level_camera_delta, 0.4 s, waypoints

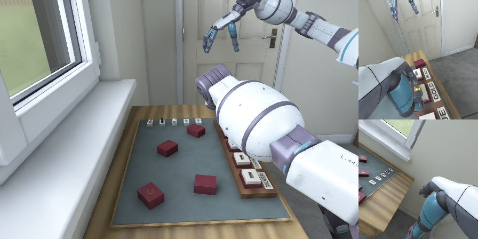R 200 187 1143, 0 100 0, -100 0 -5, 119, tips 21 -14 152, 30 130 154, 6 130 155. L 166 390 732, 29 95 7, 11 4 -99, 7, tips 24 -38 134, 26 -75 136, 9 -56 79. Base. Camera 452, -1 44 90, 100 1 0

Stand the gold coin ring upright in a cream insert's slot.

R500500500t500500500i500500500 L499506500500500502493t501489496i502511495m500500500 B500500500
